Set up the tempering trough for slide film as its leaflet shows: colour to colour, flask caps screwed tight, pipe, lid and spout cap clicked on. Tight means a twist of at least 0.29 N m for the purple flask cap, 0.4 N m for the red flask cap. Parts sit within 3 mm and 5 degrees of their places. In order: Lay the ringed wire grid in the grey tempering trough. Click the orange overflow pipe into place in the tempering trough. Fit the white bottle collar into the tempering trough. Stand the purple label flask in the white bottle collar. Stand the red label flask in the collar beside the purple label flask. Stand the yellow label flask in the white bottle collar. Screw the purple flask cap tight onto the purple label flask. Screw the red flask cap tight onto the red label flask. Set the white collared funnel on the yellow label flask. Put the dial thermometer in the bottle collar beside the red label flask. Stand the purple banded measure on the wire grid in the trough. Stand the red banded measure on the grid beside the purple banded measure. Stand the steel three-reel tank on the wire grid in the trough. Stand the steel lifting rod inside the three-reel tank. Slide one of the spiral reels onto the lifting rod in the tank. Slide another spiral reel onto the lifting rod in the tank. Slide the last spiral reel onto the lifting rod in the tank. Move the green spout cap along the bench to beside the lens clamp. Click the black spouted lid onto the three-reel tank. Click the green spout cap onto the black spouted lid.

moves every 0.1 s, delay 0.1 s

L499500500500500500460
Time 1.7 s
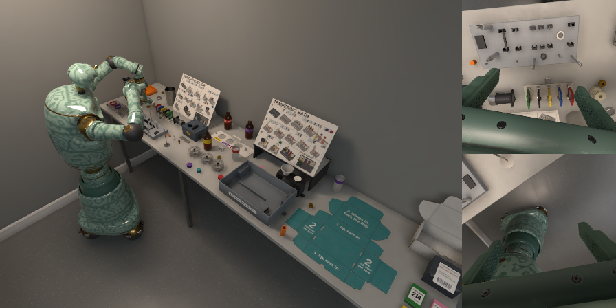C541 R370733591500600500548500412110e385698524 L350742684500600500452500588110e294695728

L492500506500498500460
R499499500 L480501516500496500460
L467501528500493500489
L459502536500491500500
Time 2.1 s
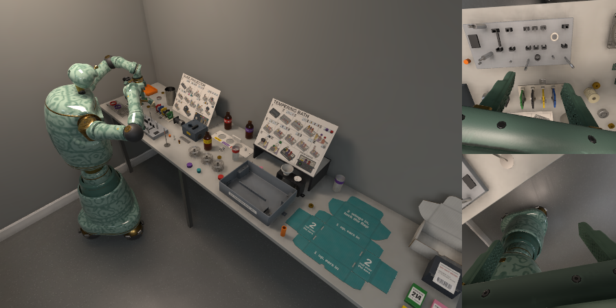C541 R370733591500600500548500412110e385698524 L345743688500600500449500586066e290695731

L455502538500491500500
L453503539500490501500
L456503537500491501500
L461502533500492501500
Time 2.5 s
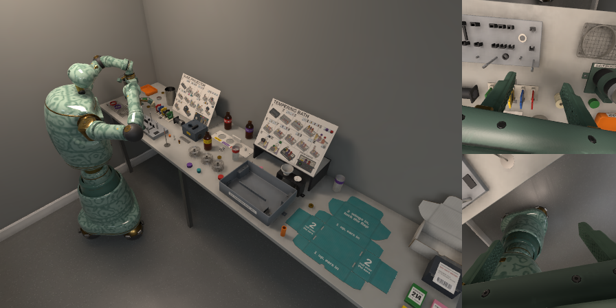C541 R370733591500600500548500412110e385698524 L327744704501600499437501578066e266698738

L469501526501493501500
R500500499 L477501519501495501500
L486501512500497501500
L494500505
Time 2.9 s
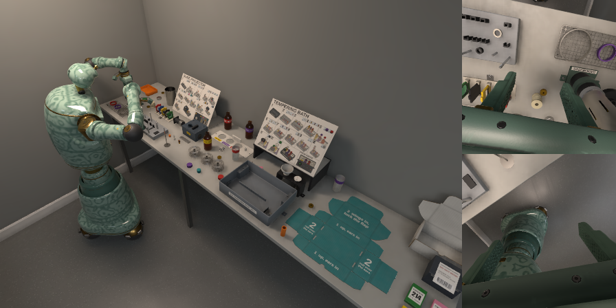C541 R370733591500600500548500412110e385698524 L315745714501600500431501572066e249703739

hold
hold
hold
L499500500 B501496501
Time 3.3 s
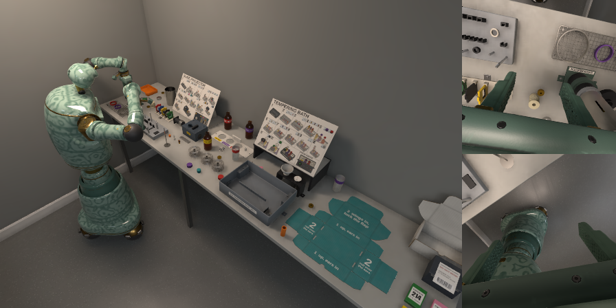C541 R370733591500600500548500412110e385698524 L314745715500600499430500572066e248704739

B502486502
B504473503
B505460505
B507450506
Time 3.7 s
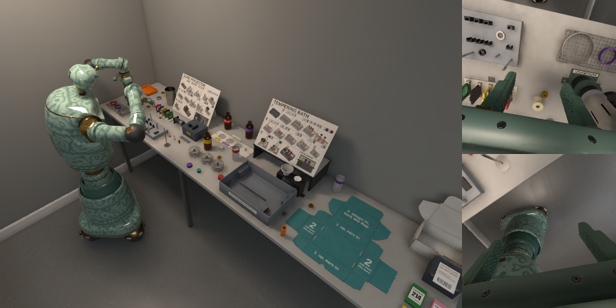C541 R374733586500600499548499412110e389698520 L318745709500600499430501571066e250704734

B508443508
B509439508
B509440508
B508444507
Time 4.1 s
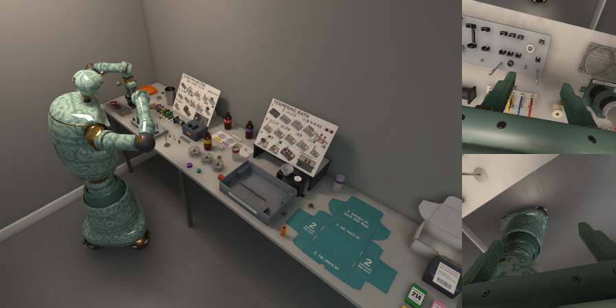C541 R389733569500600500550500413110e404698504 L330745691500600499428500570066e261704715

B507451506
B505462505
B503475503
B501488502
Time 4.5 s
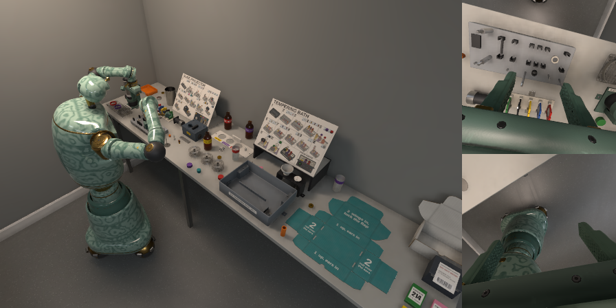C541 R401733555500600500552500414110e418698490 L340745676500600500427500568066e271704699

hold
hold
hold
hold
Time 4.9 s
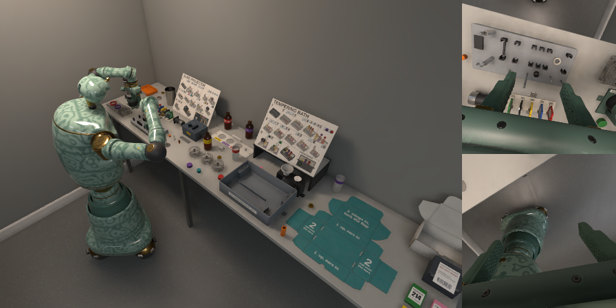C541 R401733555500600500552500414110e420698488 L340745676500600499427500568066e273704696

L490499508500491500500
L479498518500481500500
L470497526500473500500
L467496530501468500500
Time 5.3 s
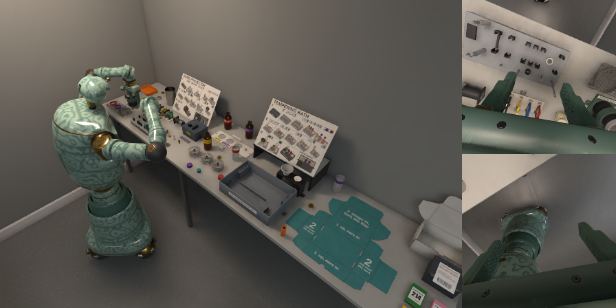C541 R402733555500600500552500414110e420698488 L335745680500600499416501555066e268705695

L466497532501466500500
L465497532501466501500
L465497532500467501500
L465497533500467501500
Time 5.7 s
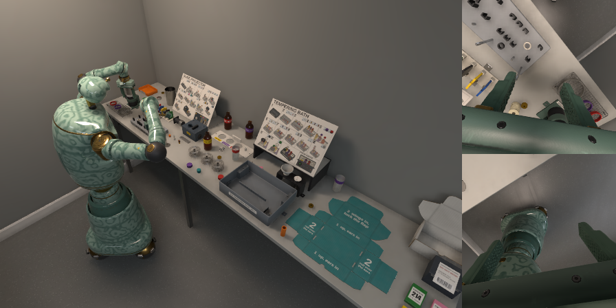C541 R402733555500600500552500414110e420698488 L321744693500600500400500509066e254712691

L465497532501467500500
L466497531501467500500
L468497529501469501500
L472497526501472501500
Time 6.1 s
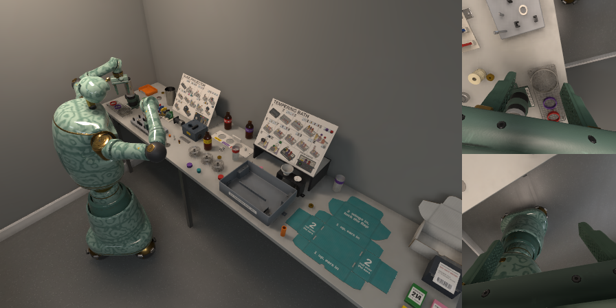C541 R402733554500600500552500414110e420698488 L306743706501600499407500463066e245717686

L478498520501478501500
L484498515501485500500
L491499508500493500500
hold
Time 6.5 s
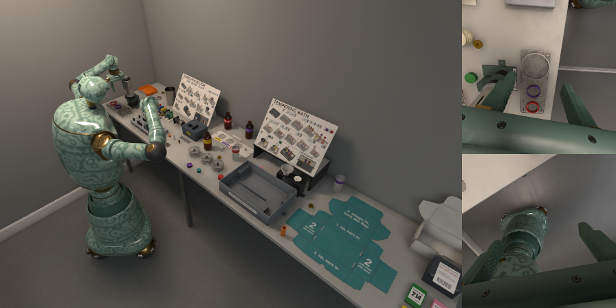C541 R402733555500600500552500414110e420698488 L298742714500600500421500438066e241718683

hold
L500499500501500501500
L500499500
L500500499500500500500
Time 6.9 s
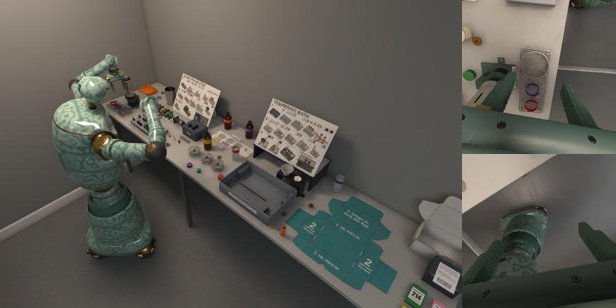C541 R402733555500600500552500414110e420698488 L298742714500600500422500438066e241718683

L500500499
hold
L500499500
hold
L500499500
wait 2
L499499500
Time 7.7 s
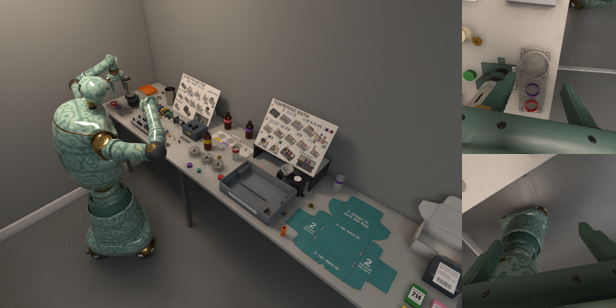C541 R402733555500600500552500414110e420698488 L298742714500600500422500438066e241718683

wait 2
L487509503500499500500
L473519508500497500500e481509486
L463528515500496500500e477508480
L459534523500496500500e478505479
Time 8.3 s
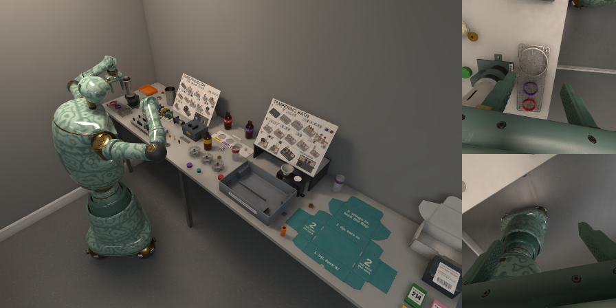C541 R402733555500600500552500414110e420698488 L293746716500600500423500436066e237720680

L463537531500496500500e486502487
L469537537501495500500
L479532538501496500500
L486527536501496500500
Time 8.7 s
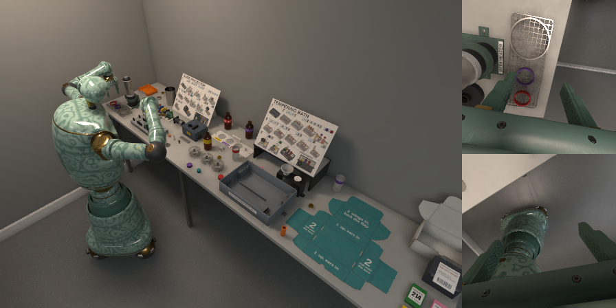C541 R402733554500600500552500414110e420698488 L278761728500600499427499432066e232721675

L493520529
L497513521501498500500
L499506511
L500501504
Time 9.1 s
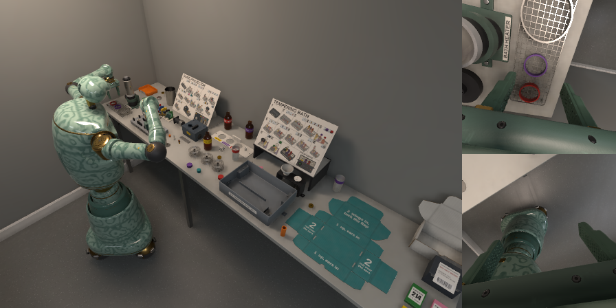C541 R402733555500600500552500414110e420698488 L273770740500600499430499429066e236721679

hold
hold
hold
hold
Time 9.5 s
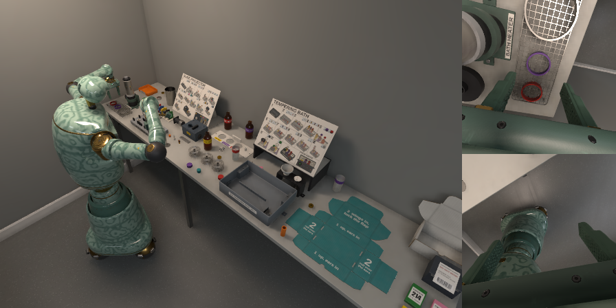C541 R402733555500600500552500414110e420698488 L273770741500600500430500428066e236721680

L500500500
hold
L500500499
L500500499
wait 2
L500512500e501504500
L499524500e500506499
L498534500e500507499
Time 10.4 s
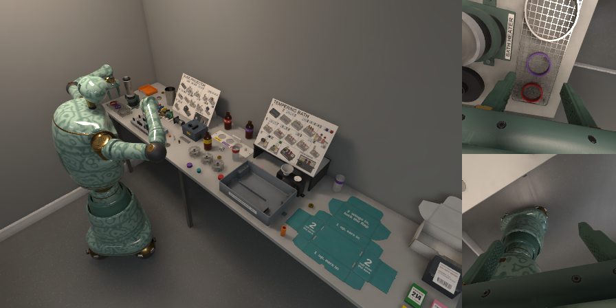C541 R402733554500600500552500414110e420698488 L274772741500600500430500428066e236722680

L499538500e501505500
L499536500
L499529500
L499521500
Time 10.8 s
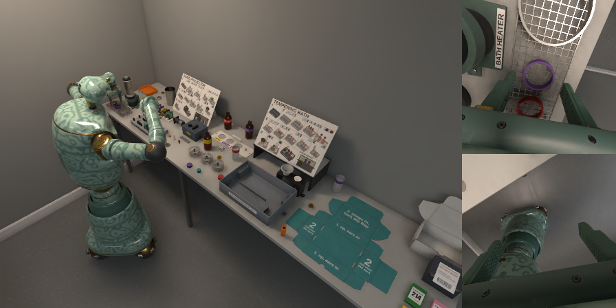C541 R402733555500600500552500414110e420698488 L273787741500600500430500428066e237724680

L499515500
L500508500
hold
hold
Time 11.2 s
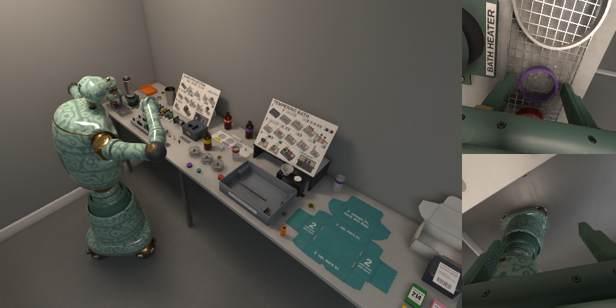C541 R402733555500600500552500414110e420698488 L273794741500600500430500428066e238724680

hold
R500500500500500500460 L500499500500500500460
R500500500500500500460 L500499500500500500460
R500500500500500500460 L500500500500500500460
